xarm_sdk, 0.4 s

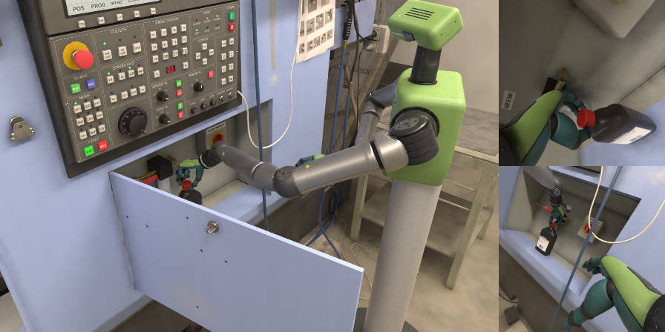R 390 -116 181, 48 22 -85, 87 0 49, 96, tips 15 -12 123, 21 105 124, 4 107 125, -13 107 122, -28 104 102. L 792 154 221, 25 28 -93, -94 29 -17, 30, tips 18 -29 123, 24 -76 126, 6 -72 125, -10 -43 56, -22 -42 51. Camera 99 1254 1069, 32 -80 -51, -93 -36 -1
right.set_servo_cartesian([390.5, -116.4, 180.6, 149.7, -11.3, 96.2])
right.set_gripper_position(850)
right.move_thumb(15.0, -12.2, 123.0)
right.move_index(21.1, 105.4, 124.0)
right.move_middle(4.2, 106.7, 124.9)
right.move_ring(-12.5, 106.7, 121.6)
right.move_little(-28.1, 104.4, 102.2)
left.set_servo_cartesian([792.4, 153.8, 220.9, -169.8, 19.4, -103.6])
left.set_gripper_position(267)
left.move_thumb(18.4, -29.1, 123.2)
left.move_index(23.5, -76.1, 125.7)
left.move_middle(5.5, -72.3, 125.3)
left.move_ring(-10.2, -43.3, 55.6)
left.move_little(-21.8, -41.6, 50.9)

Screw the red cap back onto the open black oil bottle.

right.set_servo_cartesian([362.3, -192.1, 196.8, 148.2, -1.0, 99.6])
right.move_thumb(14.9, -12.0, 123.1)
right.move_index(20.9, 105.2, 124.0)
right.move_middle(4.0, 107.4, 124.7)
left.set_servo_cartesian([792.0, 153.4, 219.7, -169.8, 19.5, -103.6])
left.set_gripper_position(132)
left.move_thumb(23.0, -63.6, 107.3)
left.move_index(22.0, -55.8, 120.5)
left.move_middle(5.5, -56.0, 119.9)
left.move_ring(-10.4, -43.6, 55.4)
left.move_little(-21.4, -41.6, 50.9)
